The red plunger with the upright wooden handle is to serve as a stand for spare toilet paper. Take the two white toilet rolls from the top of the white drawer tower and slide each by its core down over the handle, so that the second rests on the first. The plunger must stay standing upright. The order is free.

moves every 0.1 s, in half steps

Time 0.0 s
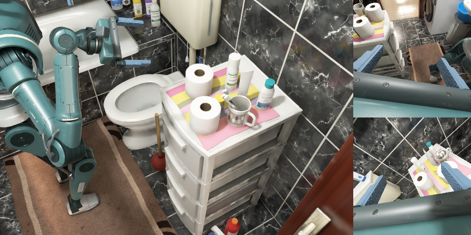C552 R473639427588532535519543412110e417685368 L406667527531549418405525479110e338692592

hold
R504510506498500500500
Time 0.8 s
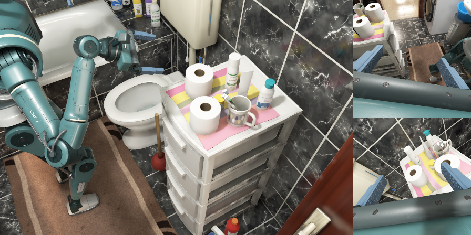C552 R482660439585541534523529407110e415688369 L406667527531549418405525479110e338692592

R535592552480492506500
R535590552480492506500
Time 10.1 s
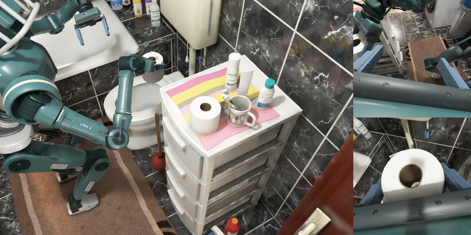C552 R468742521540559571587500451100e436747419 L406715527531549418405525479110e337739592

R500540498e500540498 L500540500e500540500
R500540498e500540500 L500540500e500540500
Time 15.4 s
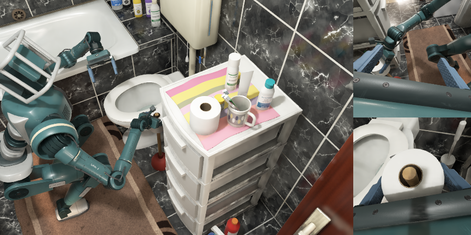C552 R468844521540559571587500451100e423820413 L406772527531549418405525479110e338797592

R498600500
R498600500
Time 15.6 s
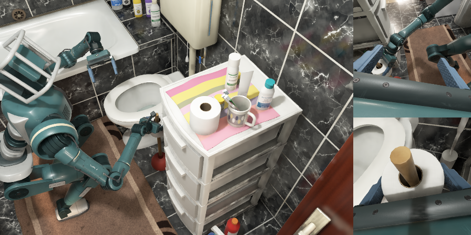C552 R468852521540559571587500451100e420822413 L406772527531549418405525479110e338797592

R498600500
R498600498
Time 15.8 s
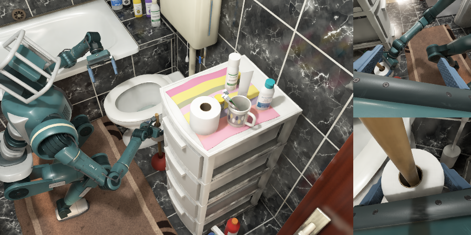C552 R468866521540559571587500451100e417825414 L406772527531549418405525479110e338797592

R498600500
R498600500
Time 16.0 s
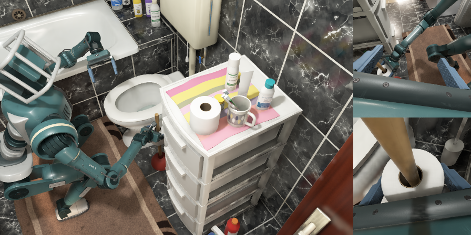C552 R468874521540559571587500451100e414827417 L406772527531549418405525479110e338797592

R498600500
R498600500500498500500e487512540
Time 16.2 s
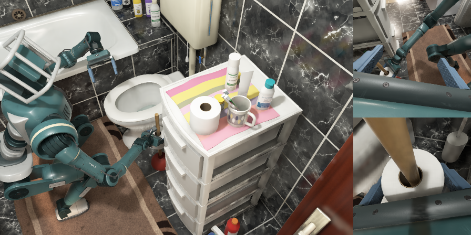C552 R468887521540558571587500451100e413828420 L406772527531549418405525479110e338797592

R498598500e491508550
R496596502e505496558
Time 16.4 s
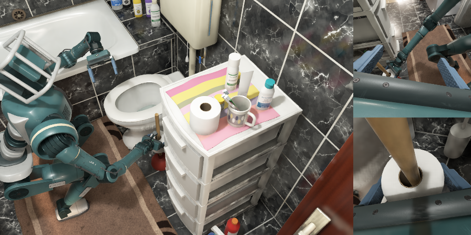C552 R468898521539558571587500452100e412829426 L406772527531549418405525479110e338797592

R496580502498500502500
R498566500
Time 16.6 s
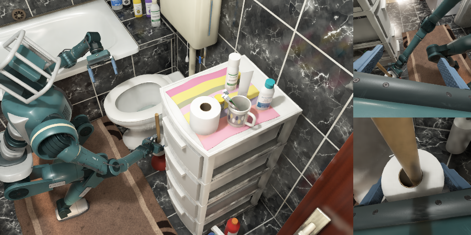C552 R468906522539559571587500452100e414827432 L406772527531549418405525479110e338797592

R502548498
R504534498500500500510
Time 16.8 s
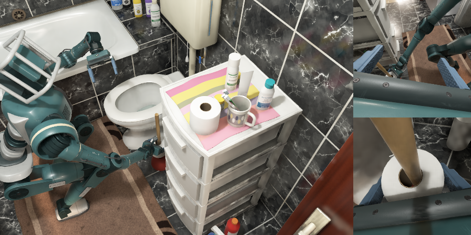C552 R468911521539559571587500451100e416825439 L406772527531549418405525479110e338797592

R504518498500500498500
hold
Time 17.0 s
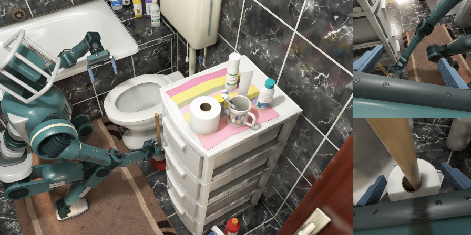C552 R468912521539558571587500452110e416824443 L406772527531549418405525479110e338797592

hold
hold
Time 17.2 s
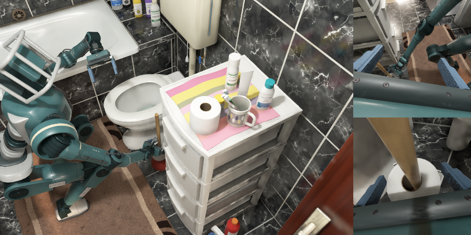C552 R468912521540558571587500451110e416824443 L406772527531549418405525479110e338797592

hold
R490490488500500502500
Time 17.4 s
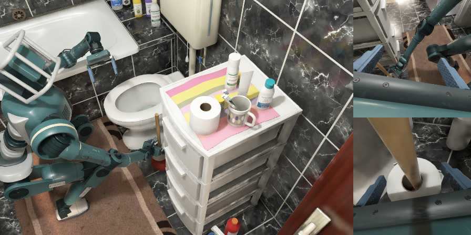C552 R468912521539559571587500451110e416824443 L406772527531549418405525479110e338797592

R484476478
R488460472
